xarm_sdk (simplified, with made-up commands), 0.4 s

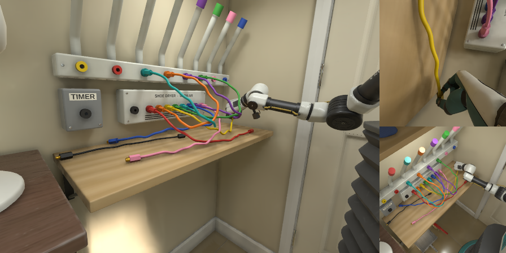R 548 -621 832, 19 -79 -58, 95 30 -9, 3, tips 16 35 124, 16 61 125, 7 45 63, -10 43 56, -22 42 51. Base. Camera 346 381 979, 41 -89 -20, -91 -42 3
arm.set_servo_cartesian([548.2, -621.3, 831.7, -170.8, 53.7, 114.7])
arm.set_gripper_position(24)
arm.move_thumb(15.7, 35.0, 124.1)
arm.move_index(15.5, 60.6, 124.9)
arm.move_middle(6.9, 44.7, 63.1)
arm.move_ring(-10.3, 42.8, 55.6)
arm.move_little(-22.0, 42.0, 50.9)
base.move(0.0, 0.0, 0.0)

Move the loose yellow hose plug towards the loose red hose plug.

arm.set_servo_cartesian([484.4, -616.0, 806.8, -171.1, 53.6, 101.4])
arm.set_gripper_position(0)
arm.move_thumb(19.4, 63.6, 111.5)
arm.move_index(20.6, 34.7, 113.0)
arm.move_ring(-10.6, 42.2, 55.7)
arm.move_little(-21.5, 42.0, 51.2)
base.move(0.1, 0.2, 0.0)
